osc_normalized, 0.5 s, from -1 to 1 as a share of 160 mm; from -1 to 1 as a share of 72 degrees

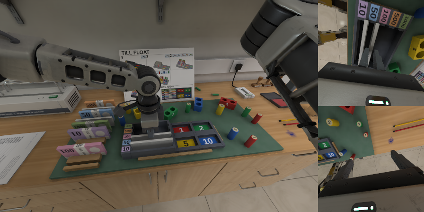R 381 -527 221, 0 0 -100, 0 -100 0, 110. L 386 -15 87, 0 0 -100, 100 -1 0, 15. Base. Camera 124 -11 435, 76 -10 -65, -13 -99 0

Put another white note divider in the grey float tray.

[0.000, 0.000, 0.000, 0.000, 0.000, 0.000, -1.00, 0.250, 0.499, 0.161, 0.000, 0.000, 0.000, 0.61, 0.000, 0.000, 0.000]
